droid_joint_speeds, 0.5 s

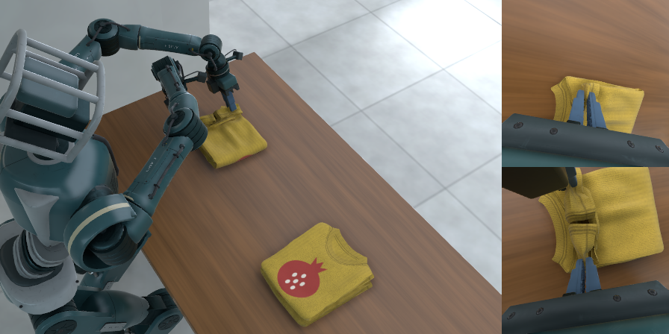R joints 105 -23 -111 57 99 -86 78, 466 140 846, 24 -23 -94, -4 -97 23, 4. L joints 96 31 -100 71 -74 67 36, 600 134 847, 15 -31 -94, -3 -95 31, 7. Torso joints 267. Base. Camera -117 -928 2132, 38 50 -78, 82 -57 4

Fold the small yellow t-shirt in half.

[0.01, 0.07, 0.04, 0.09, -0.01, 0.08, 0.05, 0.77, 0.05, -0.04, -0.05, -0.01, -0.06, 0.07, 0.04, 0.78, 0.000, 0.000, 0.000, 0.000]
